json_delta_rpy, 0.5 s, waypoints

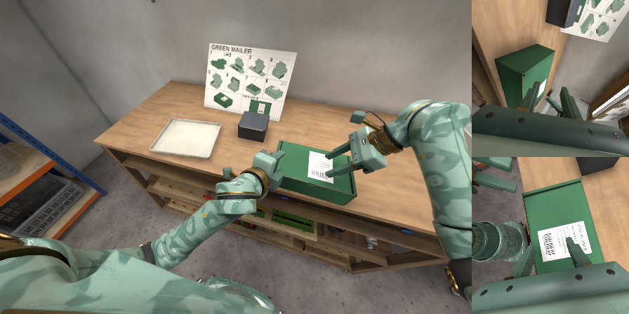R 525 -165 923, 3 48 -88, 100 -4 1, 60. L 480 -13 936, 86 -36 -35, 37 -2 93, 40. Base. Head 17 50. Camera 170 23 1297, 61 19 -77, 29 -96 0

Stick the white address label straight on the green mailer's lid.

{"right": {"position": {"x": -14.4, "y": -87.3, "z": 57.9}, "rotation": {"roll": 0.0, "pitch": 0.2, "yaw": 0.5}, "grip": 0.54}, "left": {"position": {"x": -0.1, "y": -0.2, "z": -0.1}, "rotation": {"roll": 0.2, "pitch": -0.3, "yaw": 0.1}}, "base": {"forward": -0.3, "left": 0.4, "turn_left": 0.0}}
